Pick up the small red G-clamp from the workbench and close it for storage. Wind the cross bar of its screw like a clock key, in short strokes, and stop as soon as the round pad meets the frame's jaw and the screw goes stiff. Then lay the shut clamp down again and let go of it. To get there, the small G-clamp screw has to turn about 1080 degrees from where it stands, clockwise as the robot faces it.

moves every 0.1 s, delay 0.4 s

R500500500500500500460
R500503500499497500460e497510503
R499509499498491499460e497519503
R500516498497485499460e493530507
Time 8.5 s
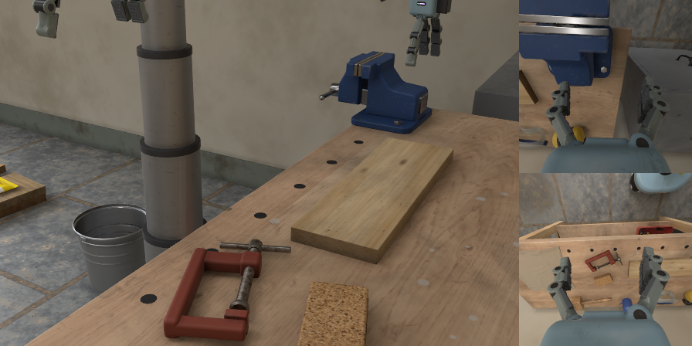C523 R452529423499600500553500585104e381447449 L585570565499600500553500585104e519521607

R501521496496480498467e494538509
R503525495495476498500e497547511
R505525493494473499500
R507525491493472500500
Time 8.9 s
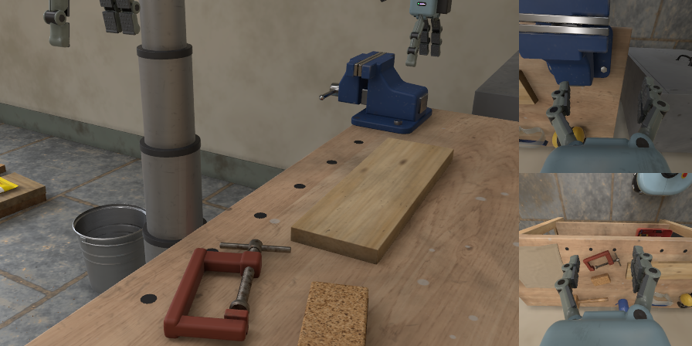C523 R452533422501600498542502591069e380455451 L585570565499600500553500585104e519521607

R510524489493471501500
R512523488493471502500
R513523488493471503500
R514522487494471504500
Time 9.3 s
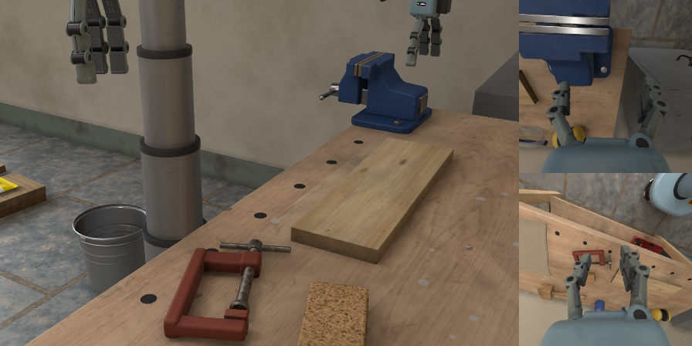C523 R453542420504600493511507599050e379470455 L585570565499600500553500585104e519521607

R515521487495471505500
R517520486496471505500
R518521486496471506500
R519521486496471507500
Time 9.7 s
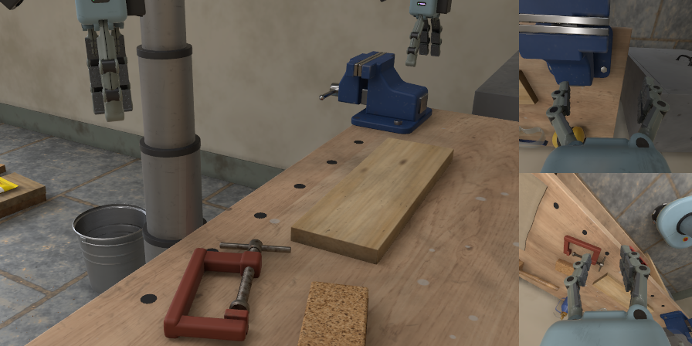C523 R459553414505599486464515592050e388494463 L585570565499600500553500585104e519521607

R520520486496471507500
R521520485497471507500
R521520484497471507500
R519518485497473507500
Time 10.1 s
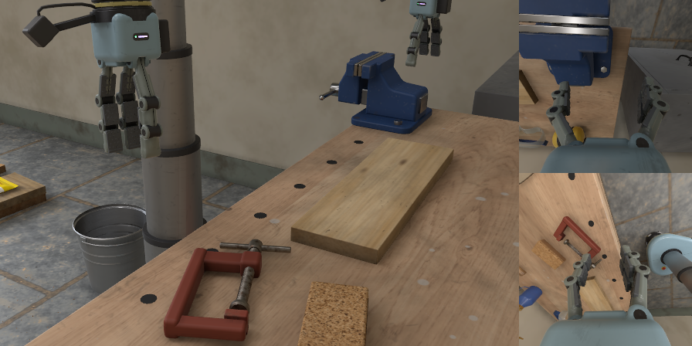C523 R466562408503599484428513568050e403506467 L585570565499600500553500585104e519521607

R516515487497477507500
R512512490497482506500
R509509493498487505500
R505505495498492503500
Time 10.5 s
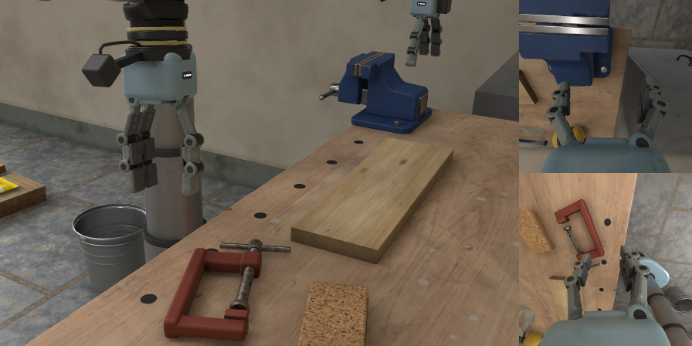C523 R474570403501598483407507537050e416509469 L585570565500600500553500585104e518521607

hold
hold
hold
hold
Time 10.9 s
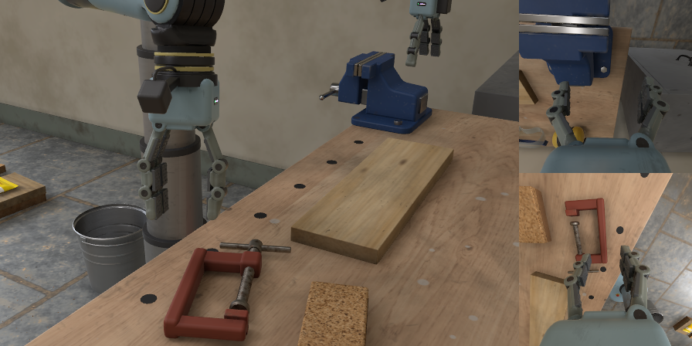C523 R479575399497598480401500512050e429509470 L585570565499600500553500585104e519521607

R501509498
R501520496500501500500
R501530493500502499500
R501534491
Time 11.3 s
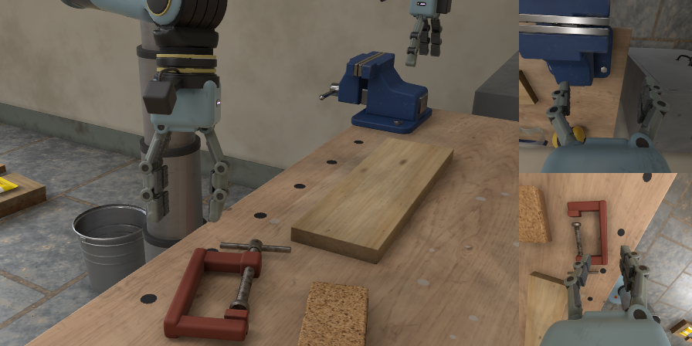C523 R479575399497598479401500512050e429510470 L585570565499600500553500585104e519521607

R501531493
R500524496
R499515498
R499509500
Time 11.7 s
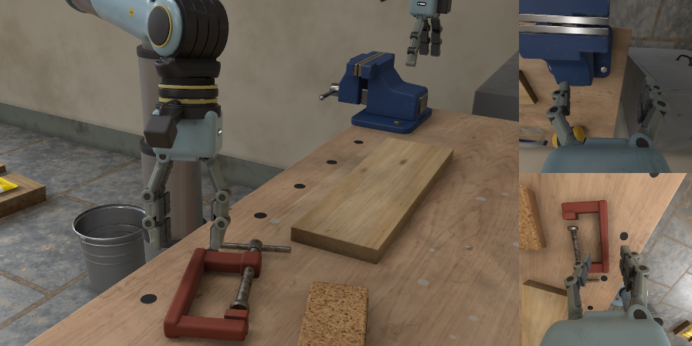C523 R480587396498598480401500514050e436508469 L585570565499600500553500585104e519521607

R500504500
R500502501500500501500
hold
R499499500
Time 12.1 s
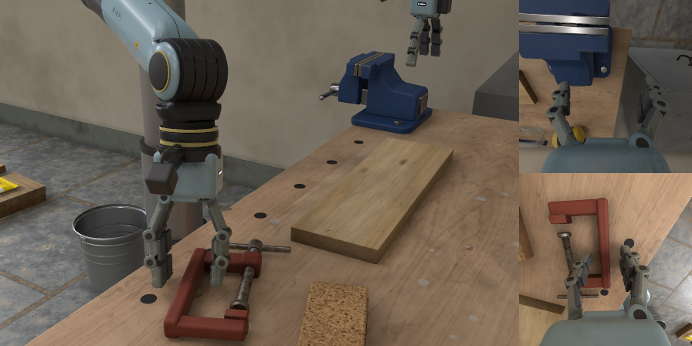C523 R480594395498598480401500514050e442505468 L585570565499600500553500585104e519521607

R499499500500500500460
R499499500500500500460
R500499500500500500460
R500499500500500500460
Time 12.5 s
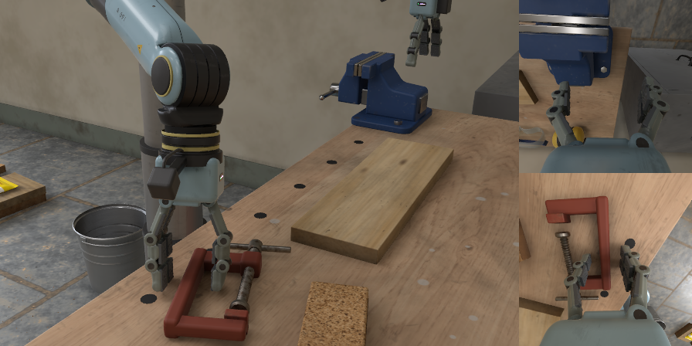C523 R480595395497598480401500513050e444504467 L585570565499600500553500585104e519521607

hold
hold
R500498500 L499498499500499500500
R500490501 L498493495499495503500
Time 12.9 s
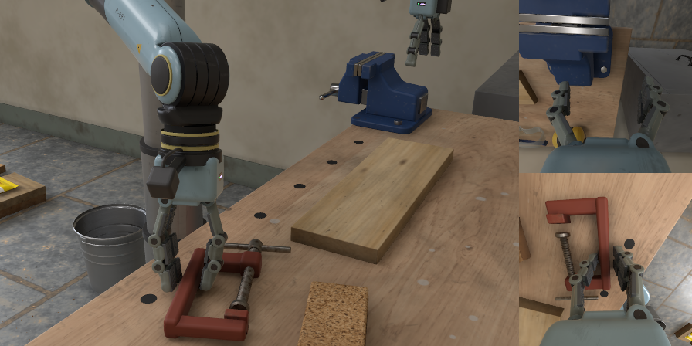C523 R480595395497598480401500513017e444504467 L585570565499600500553500585104e519521607

R502478503 L496488488498491507500
R509467508 L494483481497486510500
R517462516501501498500 L492479476496482513500
R525461526503503496500 L490478471495478516500
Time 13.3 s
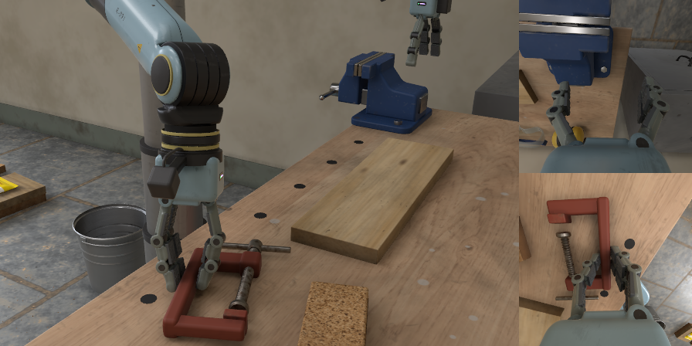C523 R480595395497598480401499513017e444504467 L585570565499600500552500585104e519521607

R532464534504504495500 L489479466494476519500
R536469539505505495500 L488481464493476520500
R538473540505505495500 L488483463492477519500
R538477541505505495500 L488486463492477519500
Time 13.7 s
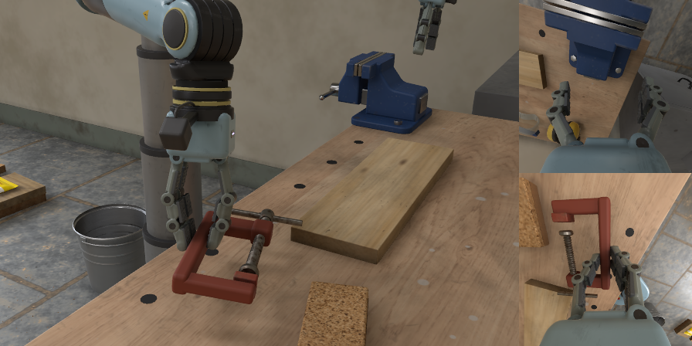C523 R486580401498598481401501516017e435510471 L582561554481598492526513596104e526515601

R538479542505505495500 L489488462491476520500
R538480543505505495500 L489490462491476521500
R539481544505504495500 L490490462491477520500
R539483544505504495500 L491490462492477520500
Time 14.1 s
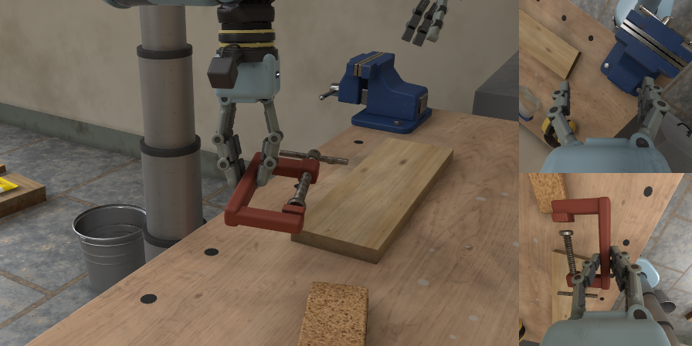C523 R499570415502599487403505522017e437513475 L577555540463590476492523597104e531510597

R539484544504504495500 L492490463492477521500
R537484545504504495500 L493491463492477521500
R536484546504504495500 L495490463492477521500
R535485546504504496500 L495490463492477521500
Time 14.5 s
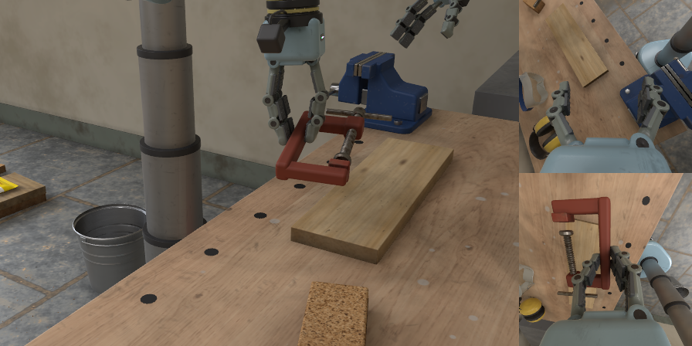C523 R514563433507600493405508529017e446515483 L573551524451573452454525585104e534506595

R534486545504503496500 L496490465493478521500
R529487542503503496500 L496491468494480519500
R522488536502502497500 L497492472494483516500
R515490528502502498500 L497493479495487512500
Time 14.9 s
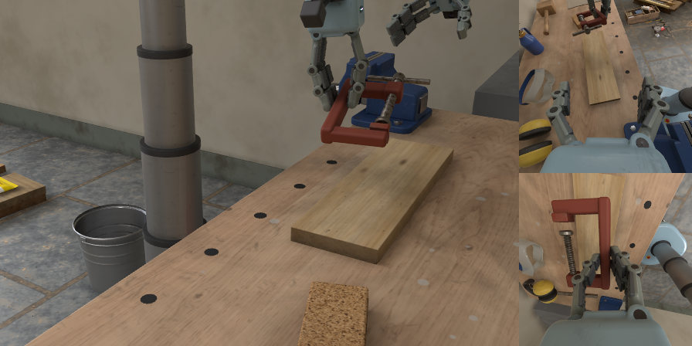C523 R530558452512599498407512536017e456516494 L570547508451551430423513563104e534505593

R510492520502501498500 L498495485497491509500
R505495511 L499497492498495504500
hold
L499499500
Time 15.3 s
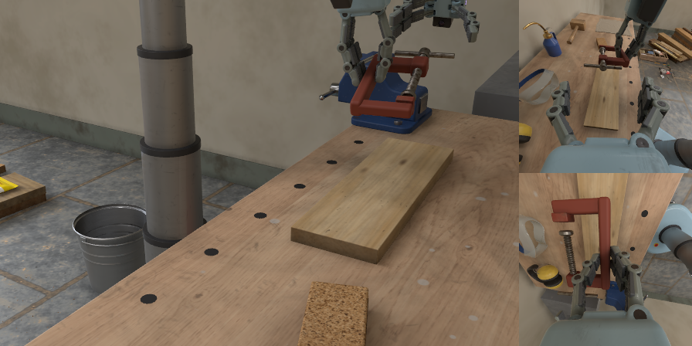C523 R542553469515599501410513541017e466515507 L569543494461532414408493539104e529507590

hold
hold
hold
R499497501 L499499501
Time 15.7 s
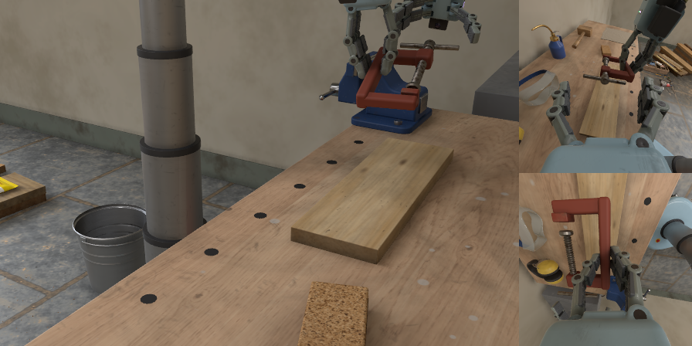C523 R543552472516599503410514541017e467515509 L569542492464529412407490535104e528508590

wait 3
R500497500499500498500 L498501499504496511500
L498503497509493522500
R499498501500500499500 L497504495513490532500
L498504494516488538500
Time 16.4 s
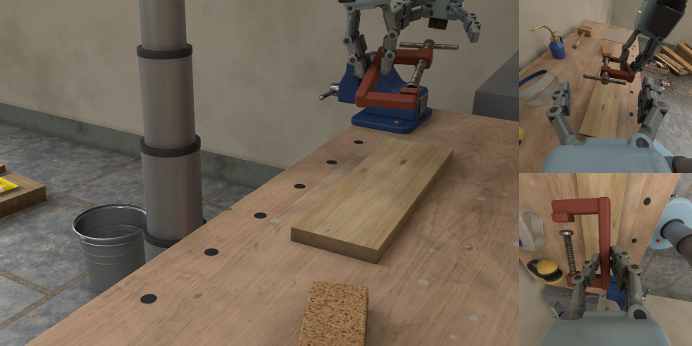C523 R543552472516599503410514541017e467515509 L569542492464529411407490535104e527508590

L497505493518487541500
L496504493518487542500
L495503492517487542500
L495504491516488539500
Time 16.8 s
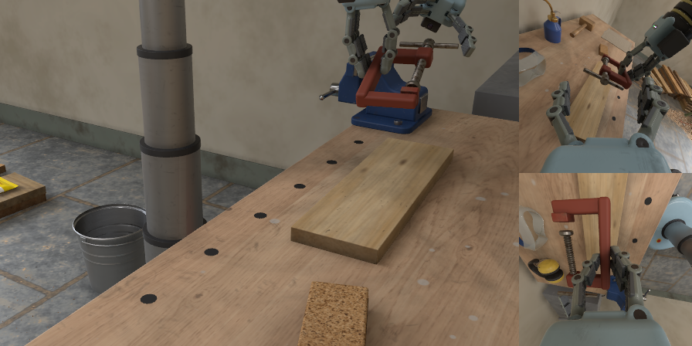C523 R543552472517599502410514541017e467516509 L568544490464529412414454520104e528507589

L496503490512491527500
L496503491507495515500
L496501495503498506500
L498500499
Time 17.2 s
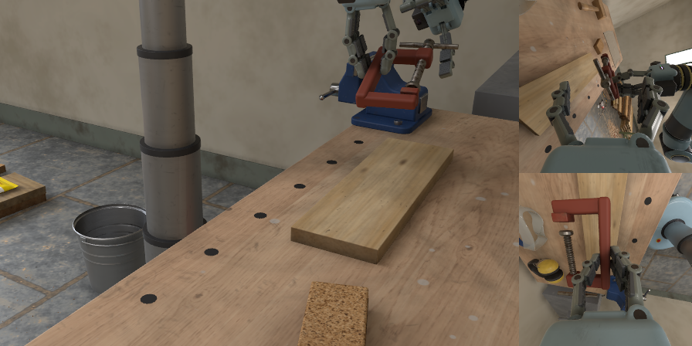C523 R543552472517599502410514541017e467516509 L566546487462529412456411489104e530504586

hold
hold
hold
hold
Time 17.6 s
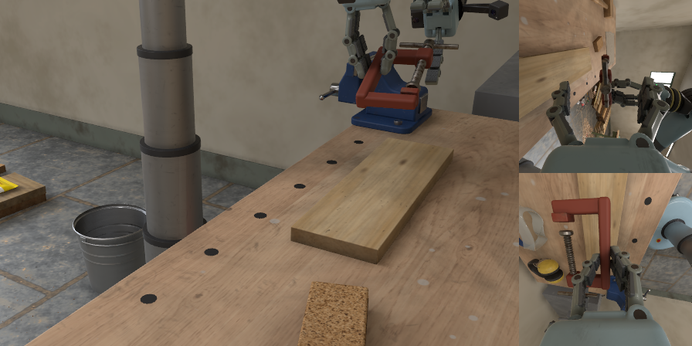C523 R543552472517599502410514541017e467516509 L565547484462530412476405478104e531500583

L499499500499501498460
L500499500498501496460
L500499500498501496460
L499500501498501496460
L499499501498502495460
L499499501497503492460
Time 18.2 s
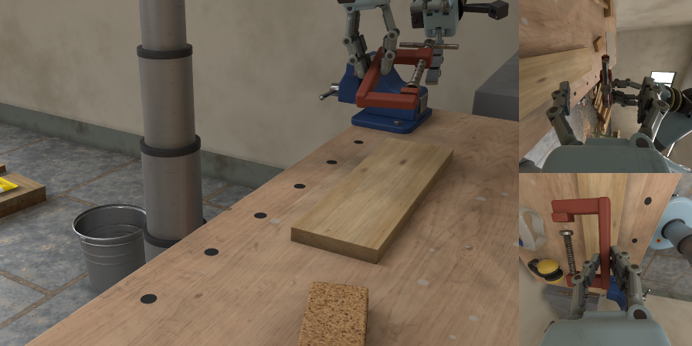C523 R543552472517599502410514541017e467516509 L565547484462529412474406479100e532500583

L500499500493505484460
L499500500489508475460
L499499500484513462500
L498499501479517452500
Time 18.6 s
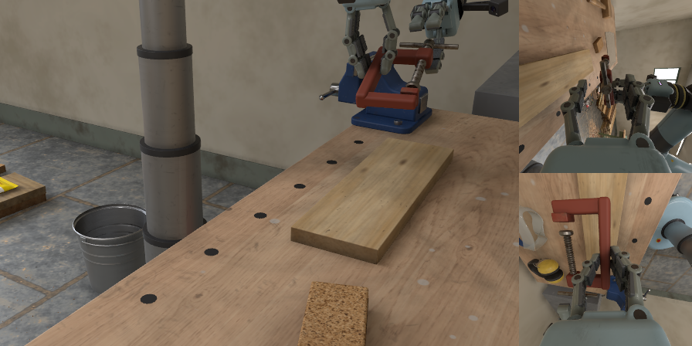C523 R543552472517599502410514541017e467516509 L565547484462529412467407483047e532500583

L499499501477518447500
L499499501477518447500
L499499501477518447500
L499499500477518446500
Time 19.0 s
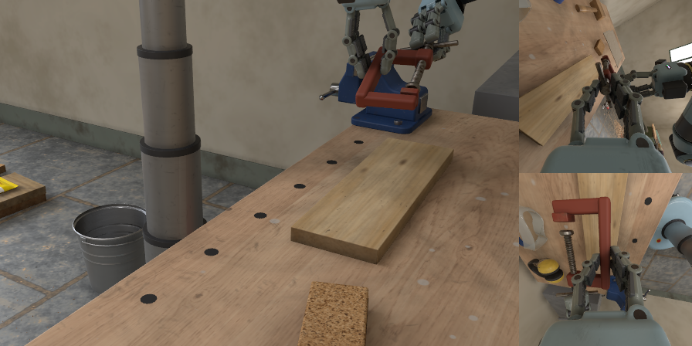C523 R543552472517599502410515541017e467516509 L565547483462530412437423501018e532500583

L499499501477518446500
L499500501477518446500
L499500501477518446500
L500499500477518446500
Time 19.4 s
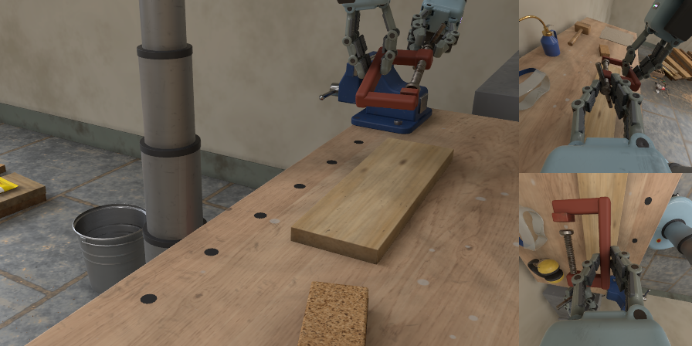C523 R543552472517599502410515541017e467516509 L565547483462529412409504541018e531500582

L500499500477518446500
L500499500478517447500
L500499501482515455500
L500499501486511466500
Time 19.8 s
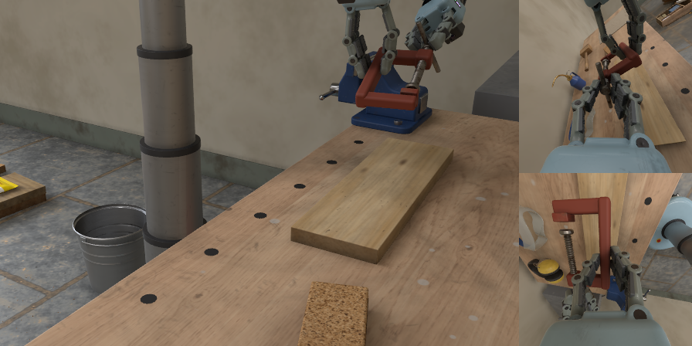C523 R543552472517598502410515541017e467516509 L565547483462529412454576545018e532500582

L500499500492506481500
hold
hold
hold
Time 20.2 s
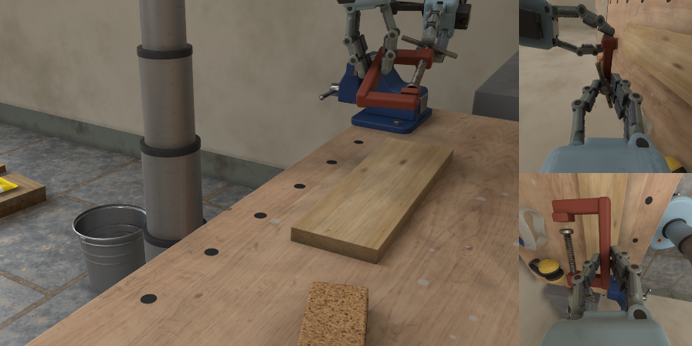C523 R543552472518598503410515541017e467516509 L565547483462529412518595524018e532499582

L500499501501499503540
L500499501503497507540
L500499500507494515540
L498500500511492524540
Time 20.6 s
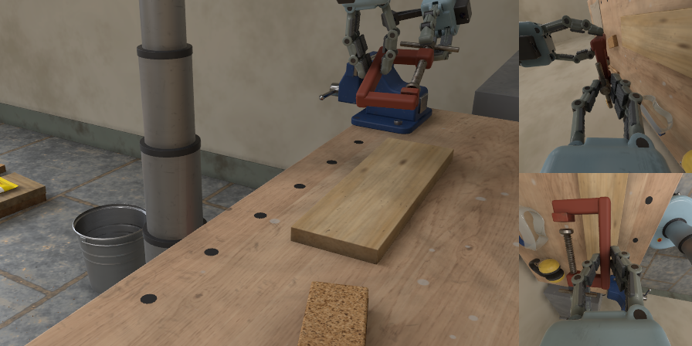C523 R543552472518598503410515541017e466516509 L565547483461529413534593516018e532499582

L499499500515488535540
R500497500 L499500501518485544540
L499500501521483550535
L499499501522483553500
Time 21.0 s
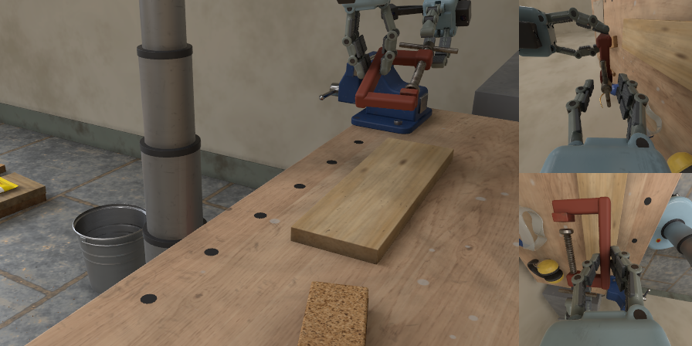C523 R543552472517599502410514541017e467516509 L565547483462530413512595527055e532499582

L500499500523482553500
L500499501523482553500
L499499501523482553500
L499500501523482554500
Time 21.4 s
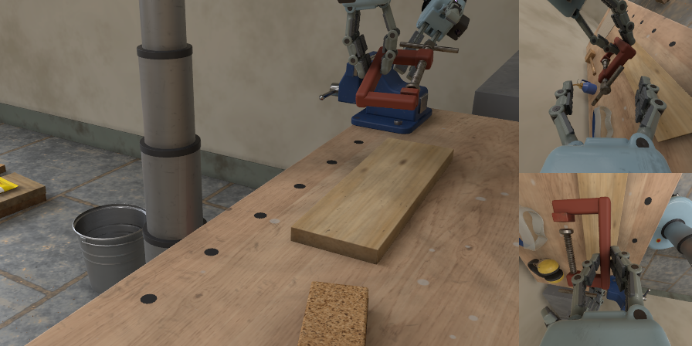C523 R543552472517599502410514541017e467515509 L565547483462530412452575546103e532500582

L499499500522482554500
L500499500522482553500
L499500501523482553500
L499499501523483552500
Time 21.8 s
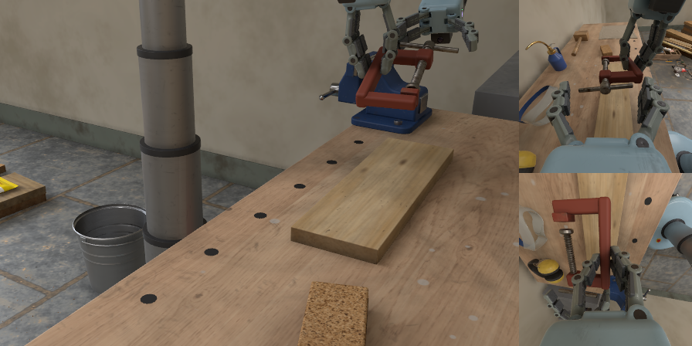C523 R543552472517599502410514541017e467515509 L565547483462530413408490537104e532499582

L499499501521484548500
L500499500517486541500
L499500500510492524500
L499499501504497509500
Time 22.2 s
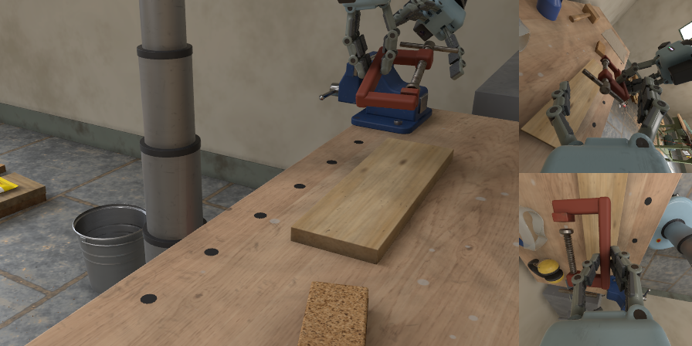C523 R543552472517599502410514541017e467515509 L565547483462530412440420499104e532500582

L499499501
hold
L500499500499501499460
L500499500499501498460
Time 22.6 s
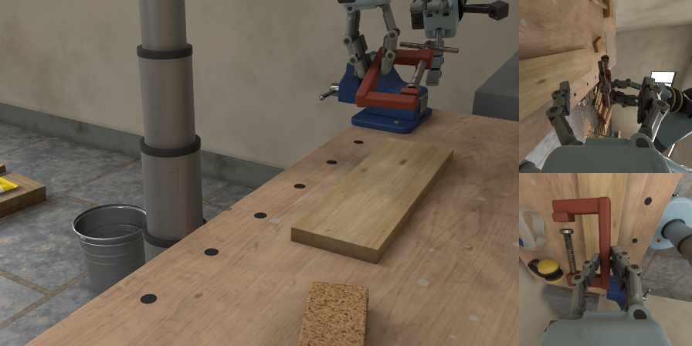C523 R543552472517599502410514541017e467515509 L565547483462529412477405478104e532499582

L500499501499501496460
L498500501498501495460
L499499501498501495460
L499499500498502495460
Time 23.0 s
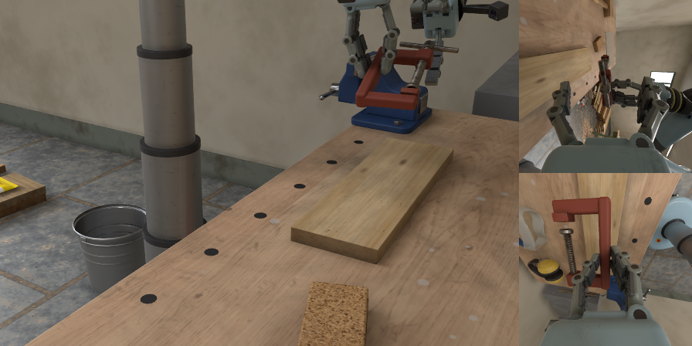C523 R543552472517599502410514541017e467515509 L565547483461529412476405479099e532499582

L500499500497503493460
L500499500493505485462
L499499501489508474500
L498499501483513462500
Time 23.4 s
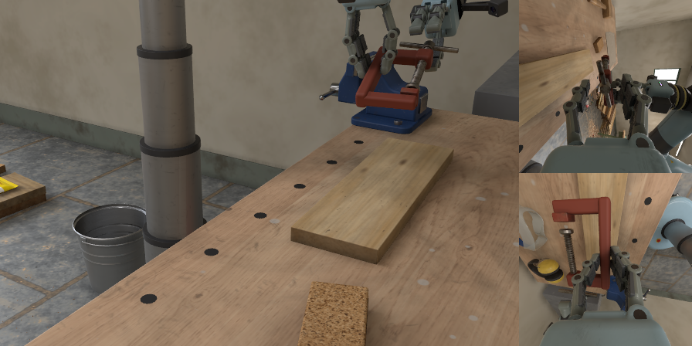C523 R543552472517599502410514541017e467515509 L565547483462530412469407481046e531500582

L499499501479517452500
L499499500477518448500
L499500501477518447500
L499499501477518446500
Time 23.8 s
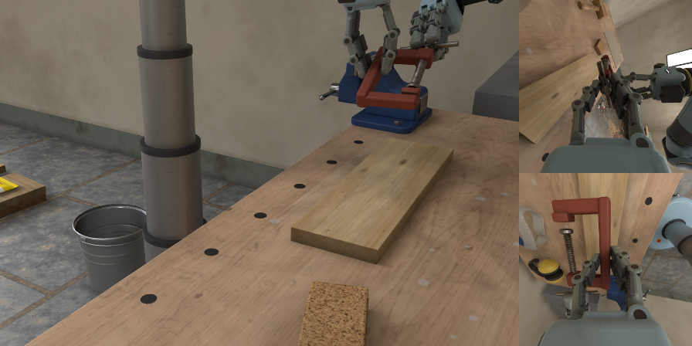C523 R543552472517598502410515541017e467516509 L565547483462530412437423501017e532500582

L499499501477518446500
L499499501477518446500
L499499501477518446500
L499500501477519446500
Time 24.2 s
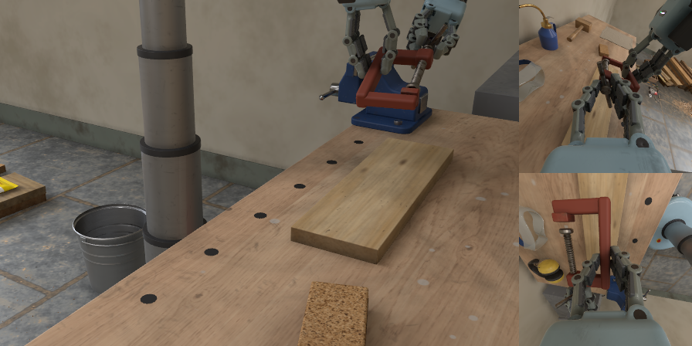C523 R543552472517599502410515541017e467516509 L565547483462529412408482534017e532499582

L499500500477519446500
L499499500477518446500
L499499501478517448500
L499499501481515456500
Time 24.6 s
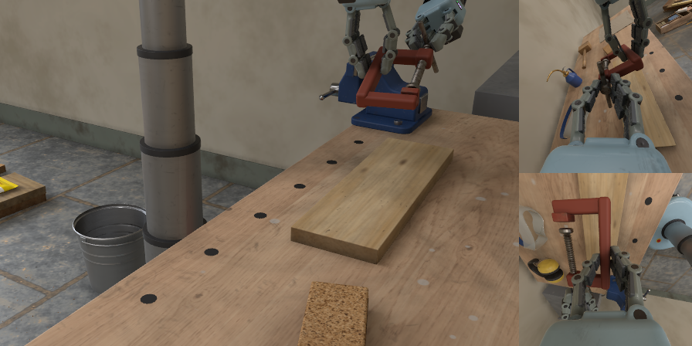C523 R543552472517598502410515541017e467516509 L565547483462529412437562547017e531500582

L499500501486511466500
L500500501492506481500
L500500501497502493500
hold
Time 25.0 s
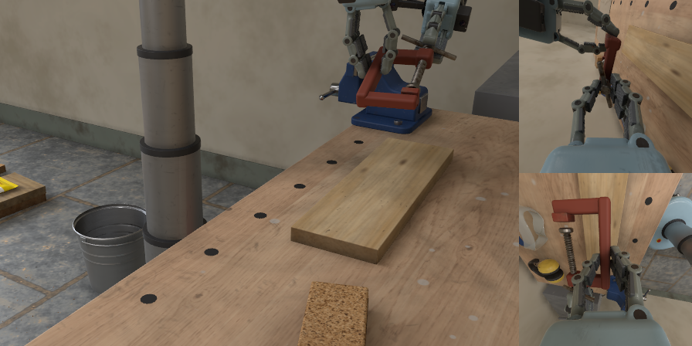C523 R543552472517598502410515541017e467516509 L565547483462529412517595524017e532499582

L500499501
L499499501500500500540
L499499501501499503540
L500499500503497507540
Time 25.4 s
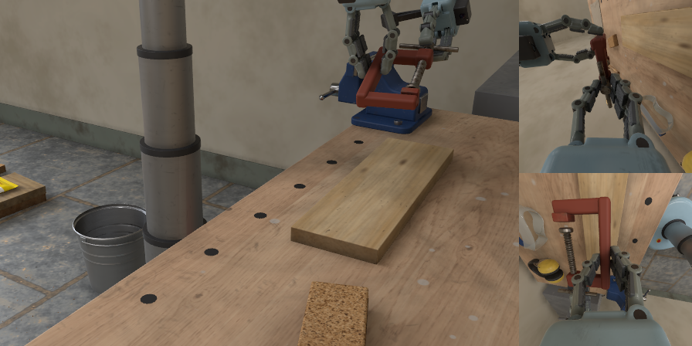C523 R543552472517598502410515541017e467516509 L565547483462529412534593516017e532499582

L500499500507495515540
L499499500511492524540
L499499501515488535540
L499500501518485544537
L499499501521484550500
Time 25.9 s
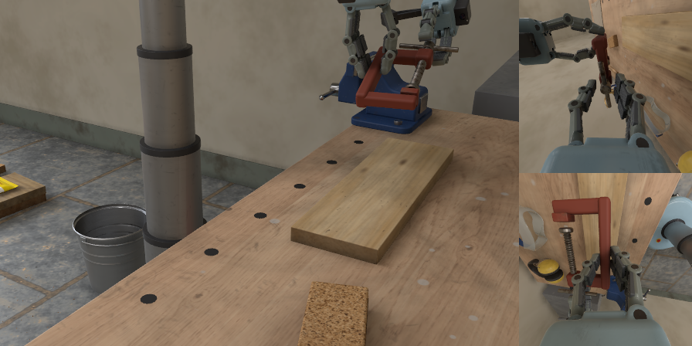C523 R543552472517599502410514541017e467515509 L565547483462529412527594520046e532499582

L500499500522483553500
L500499500523482553500
L499499500523482553500
L499499501523482553500
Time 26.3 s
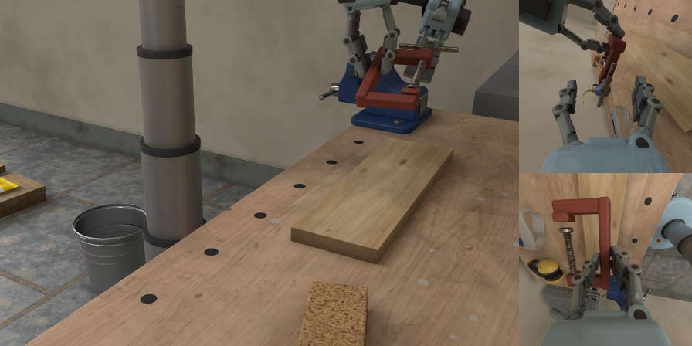C523 R543552472517599502410514541017e467515509 L565547483462530412480590539096e532499582

L499499501523482553500
L499500501523482553500
L499500500522482554500
L499499500522482554500
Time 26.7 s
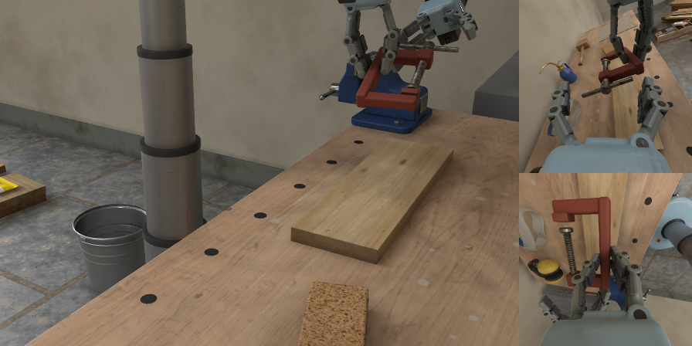C523 R543552472517599502410514541017e467515509 L565547483462529412418532547104e532499582

L500499501523483552500
L500499501521484548500
L500499501518486540500
L499499501510492524500
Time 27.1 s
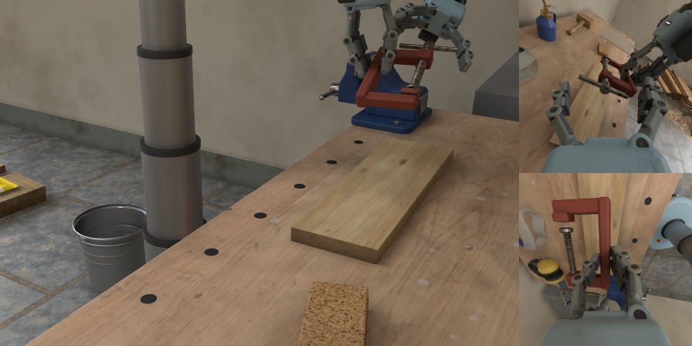C523 R543552472517599502410514541017e467515509 L565547483462529412421441515104e532498582

L498499500504497509500
hold
hold
L500499501499501498460
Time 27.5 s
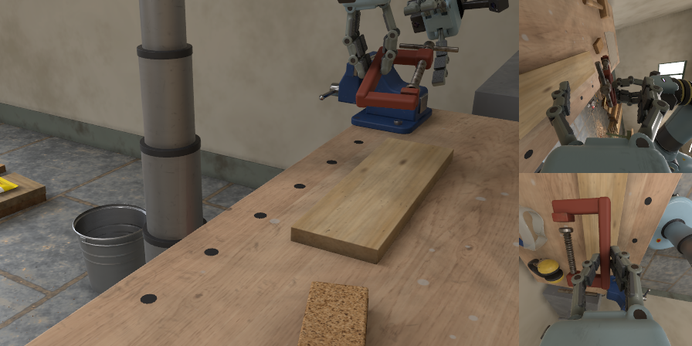C523 R543552472517599502410514541017e467515509 L565547483462530412473406480104e532499582

L500499501498501496460
L500499501498501495460
L499500501498502495460
L499499500497502495460
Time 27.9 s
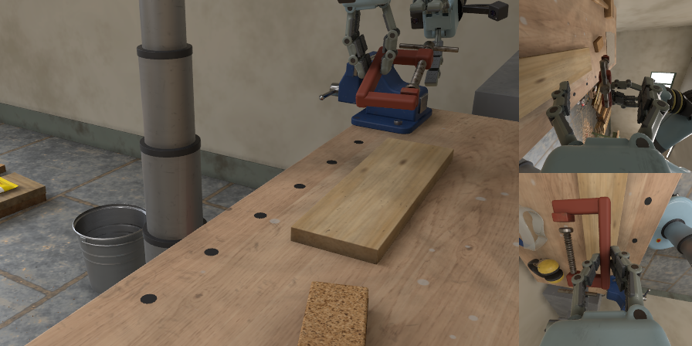C523 R543552472517599502410514541017e467515509 L565547483462530412476405478104e532499582

L500499500496503493460
L499500501494505485460
L499499501489508474466
L499499501484513462500
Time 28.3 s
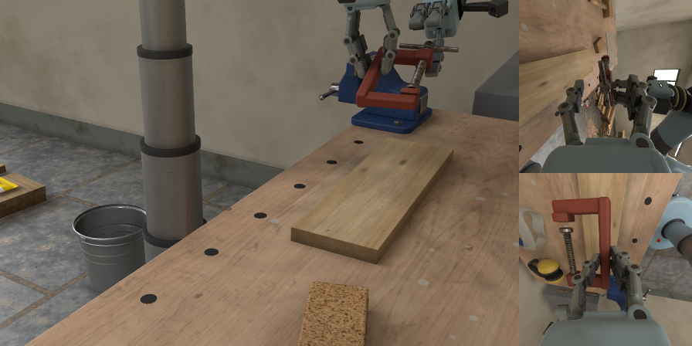C523 R543552472517599502410514541017e467515509 L565547483462530412469407482056e532499582

L498499500479516452500
L499500500477518448500
L499500501477518447500
L499499501477518446500
